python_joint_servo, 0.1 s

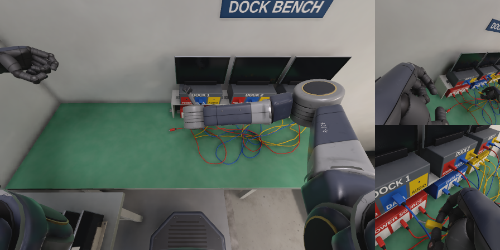R joints 15 82 -109 92 39 -92 160, 545 -73 961, 42 20 -88, 44 -90 1, 2, tips 18 35 106, 18 58 108, 7 45 63, -10 43 56, -22 42 51. L joints 67 72 -35 62 107 -103 9, 479 386 1226, -16 -82 -56, -98 19 0, 12, tips 18 -28 107, 17 -66 108, 6 -43 74, -10 -40 66, -21 -39 59. Torso joints 643. Base. Head 0 54. Camera 107 2 1495, 59 0 -81, 0 -100 0
right.servo_j([0.261, 1.428, -1.896, 1.609, 0.688, -1.611, 2.786])
right.gripper.move(0.002)
right.move_thumb(0.018, 0.035, 0.106)
right.move_index(0.018, 0.058, 0.108)
right.move_middle(0.007, 0.045, 0.063)
right.move_ring(-0.010, 0.043, 0.056)
right.move_little(-0.022, 0.042, 0.051)
left.servo_j([1.165, 1.260, -0.611, 1.077, 1.868, -1.795, 0.149])
left.gripper.move(0.012)
left.move_thumb(0.018, -0.028, 0.107)
left.move_index(0.017, -0.066, 0.108)
left.move_middle(0.006, -0.043, 0.074)
left.move_ring(-0.010, -0.040, 0.066)
left.move_little(-0.021, -0.039, 0.059)
torso.move(0.643)
base.move(0.000, 0.000, 0.000)
head.move(0.002, 0.942)

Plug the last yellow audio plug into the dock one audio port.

right.servo_j([0.292, 1.433, -1.873, 1.575, 0.737, -1.678, 2.841])
right.gripper.move(0.000)
right.move_thumb(0.019, 0.047, 0.100)
right.move_index(0.021, 0.046, 0.101)
right.move_ring(-0.010, 0.042, 0.056)
right.move_little(-0.021, 0.042, 0.051)
left.servo_j([1.165, 1.262, -0.611, 1.075, 1.869, -1.796, 0.149])
left.move_index(0.018, -0.066, 0.108)
left.move_middle(0.006, -0.044, 0.074)
left.move_little(-0.021, -0.040, 0.059)
head.move(-0.001, 0.940)
